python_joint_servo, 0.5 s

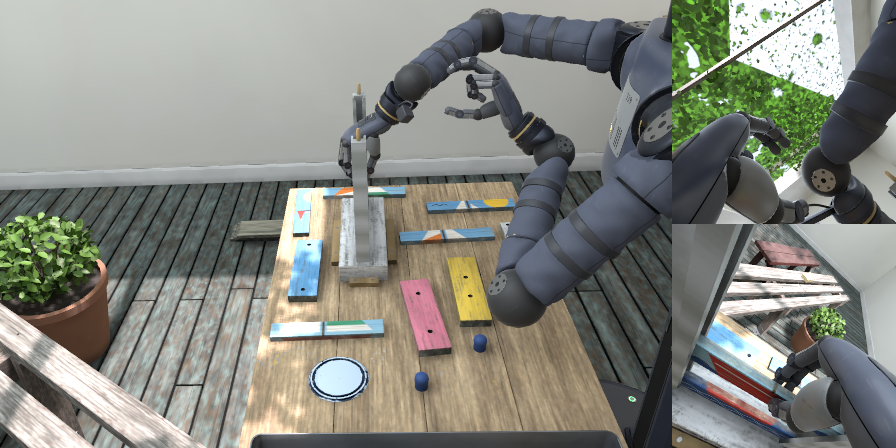R joints 91 26 -95 96 56 -66 67, 603 -30 171, 2 1 -100, 98 21 2, 7, tips 16 36 125, 25 57 126, 7 58 125, -10 43 56, -22 42 51. L joints 39 13 -80 132 -76 -75 50, 419 -42 360, 100 -3 0, 1 24 -97, 61, tips 15 -8 124, 24 -84 125, 7 -84 126, -10 -41 66, -22 -39 60. Torso joints 687. Base. Camera 328 1102 779, 24 -81 -53, -97 -25 -5
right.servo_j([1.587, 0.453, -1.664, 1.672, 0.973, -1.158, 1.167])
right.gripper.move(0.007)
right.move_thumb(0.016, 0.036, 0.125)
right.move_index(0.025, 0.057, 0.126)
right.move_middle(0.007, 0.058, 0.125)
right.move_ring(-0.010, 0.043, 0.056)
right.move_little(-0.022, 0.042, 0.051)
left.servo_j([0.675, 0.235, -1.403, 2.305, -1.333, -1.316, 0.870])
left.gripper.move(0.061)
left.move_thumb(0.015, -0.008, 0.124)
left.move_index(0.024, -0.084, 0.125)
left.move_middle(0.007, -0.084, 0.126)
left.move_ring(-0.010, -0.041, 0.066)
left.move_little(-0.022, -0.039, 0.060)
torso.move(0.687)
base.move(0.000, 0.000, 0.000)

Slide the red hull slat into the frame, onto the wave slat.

right.servo_j([1.496, 0.438, -1.726, 1.644, 0.856, -1.081, 1.229])
right.gripper.move(0.000)
right.move_thumb(0.019, 0.057, 0.116)
right.move_index(0.022, 0.047, 0.122)
right.move_middle(0.006, 0.048, 0.120)
right.move_ring(-0.010, 0.043, 0.055)
right.move_little(-0.021, 0.041, 0.052)
left.servo_j([0.682, 0.229, -1.394, 2.312, -1.318, -1.316, 0.855])
left.move_thumb(0.015, -0.009, 0.124)
left.move_middle(0.007, -0.084, 0.125)
left.move_ring(-0.010, -0.041, 0.065)
left.move_little(-0.021, -0.039, 0.060)
torso.move(0.682)
base.move(0.000, 0.000, 0.001)
